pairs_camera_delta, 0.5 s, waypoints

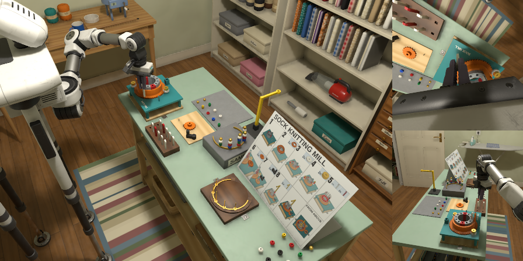R -247 -206 1490, 1 73 69, -96 -20 22, 5. Base. Camera 1083, 0 -72 -69

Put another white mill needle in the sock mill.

position x=-22 y=-91 z=+22 rotation rx=+0.4 ry=+29.5 rz=+28.4 grip=-5
